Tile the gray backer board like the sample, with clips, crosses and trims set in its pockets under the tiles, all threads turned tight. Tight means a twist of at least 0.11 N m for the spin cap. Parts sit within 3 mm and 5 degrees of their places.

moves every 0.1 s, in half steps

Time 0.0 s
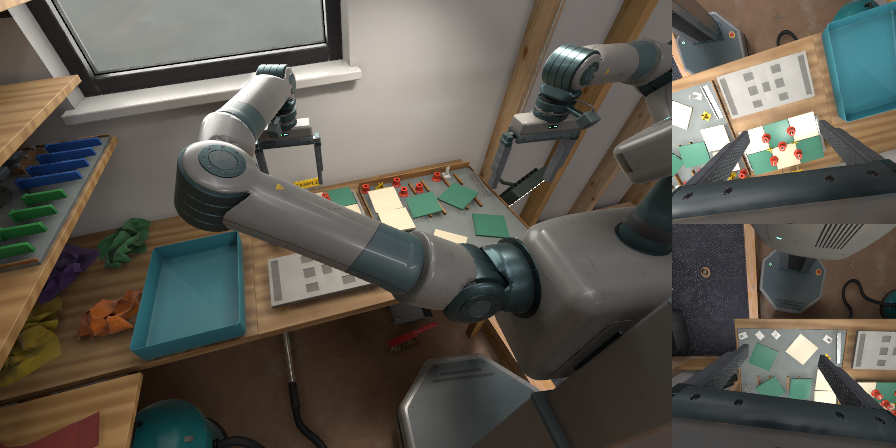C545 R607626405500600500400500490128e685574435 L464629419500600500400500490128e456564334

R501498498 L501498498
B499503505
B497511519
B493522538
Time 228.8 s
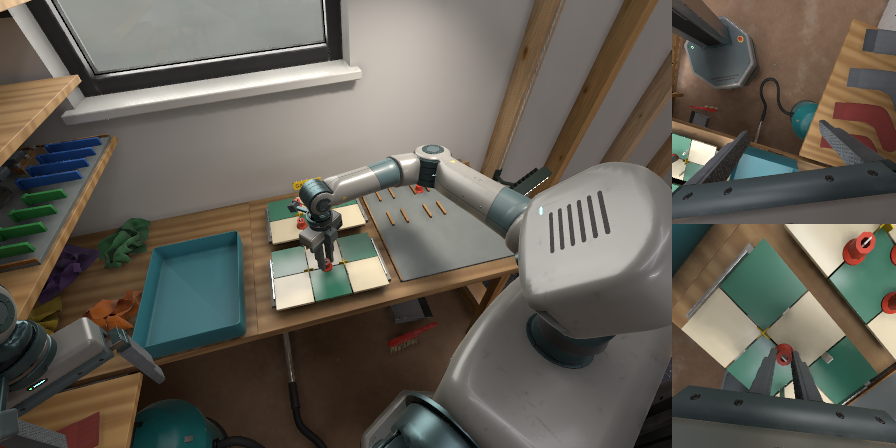C545 R481690397500600500570500571026e559627431 L407629284500600500424500435128e435561203

R502500500500650500500
R502500500500650502500
R502500501500650502500
R502500501500650500500
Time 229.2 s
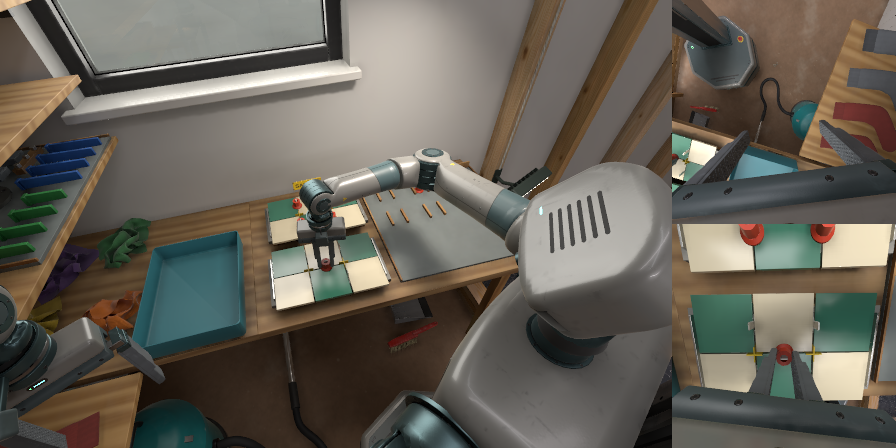C545 R481690397500600500600500496026e559630430 L408629284500600500424500435128e435561203

R502500501500650500500e500512498
R502500500500644500500
R502500500500604500500
R502498500500560500500
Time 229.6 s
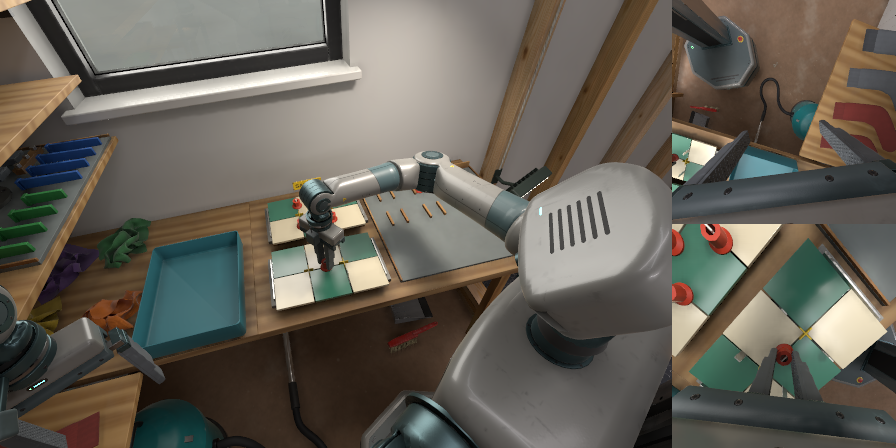C545 R481690397500600500572500431026e559632430 L407629284500600500424500435128e435562203

hold
hold
hold
hold
R502498500500500502509
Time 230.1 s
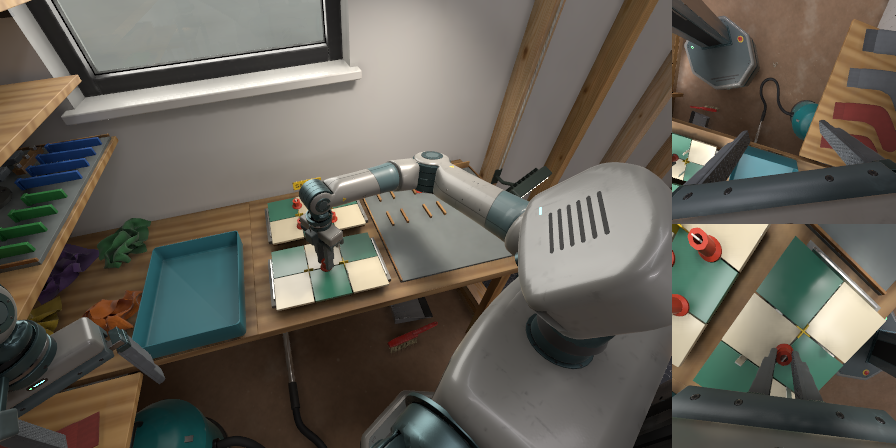C545 R481690397500600500568500427026e559632430 L407629284500600500424500435128e435561203

hold
hold
hold
R504498501500476500500
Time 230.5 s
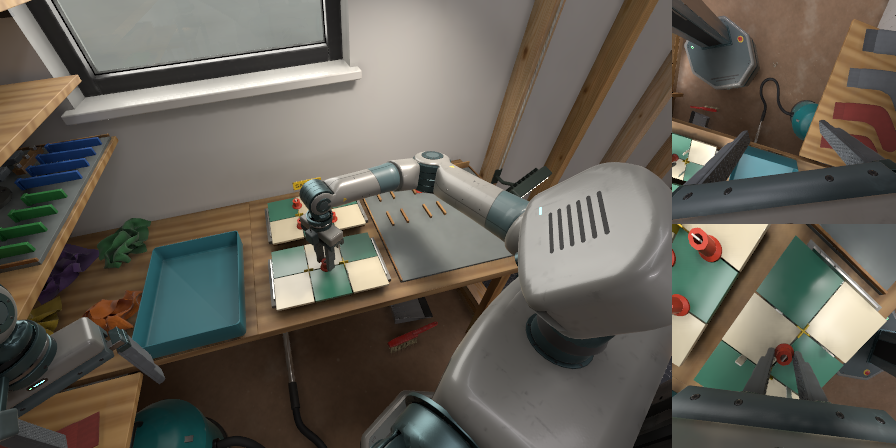C545 R481690397500600500568500427035e559632430 L407629284500600500424500435128e435561203

R504498501500432500500
R504498501500392500500
R502498500500368500500
R502500500500360500500
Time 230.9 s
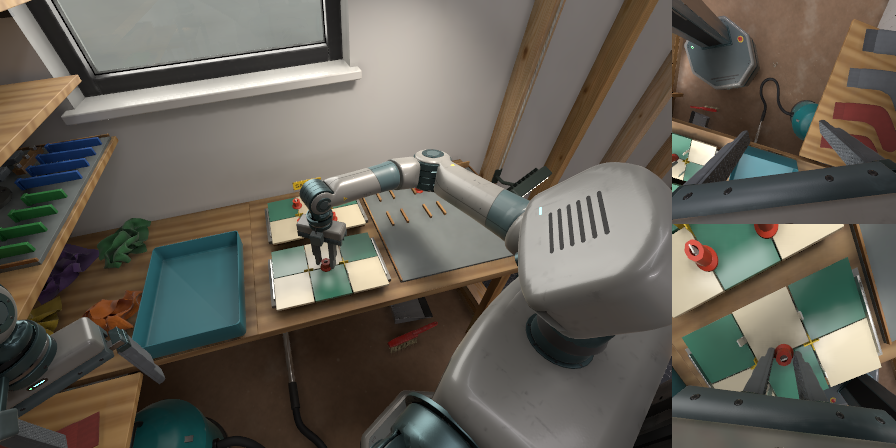C545 R481690397500600500597500475035e559631430 L408629284500600500424500435128e435562203

R502500500500356500500
R502500500500354500500
R502498500500354500500
R502498500500356500500
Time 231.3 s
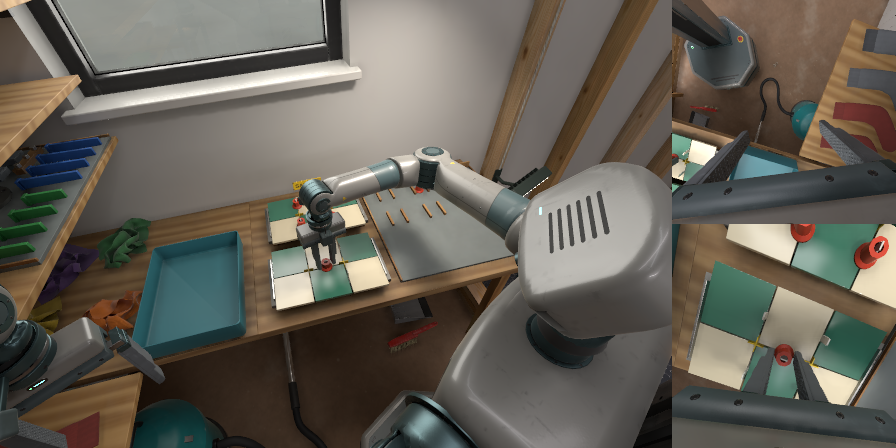C545 R481690397500600500585500552035e559629430 L407629284500600500424500435128e435562203

R502498500500356500500
R502498500500356502500
R504498499500356502500
R504498499500356500500
